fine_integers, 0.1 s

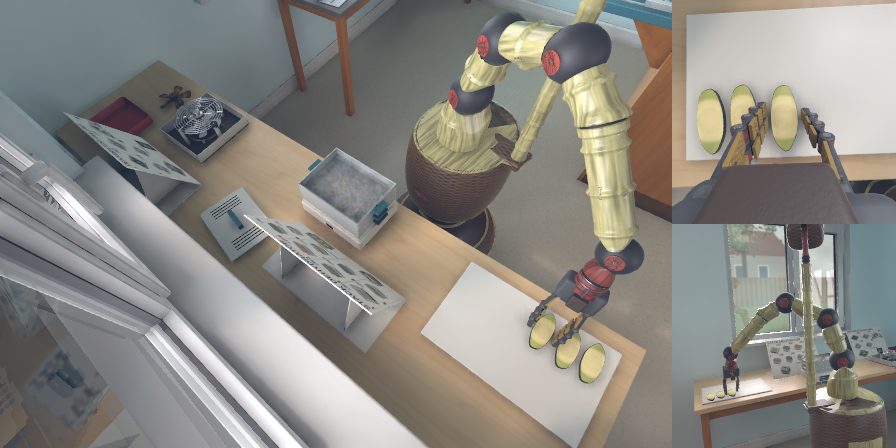R 369 581 778, 41 7 -91, 16 -99 0, 55. Base. Camera 851 485 1780, -25 -45 -86, -76 64 -11
36913,58052,77750,-30230,-2488,-6649,5477,0,0,0

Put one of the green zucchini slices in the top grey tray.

36914,57971,77582,-30297,-2507,-6665,4207,-2,2,0
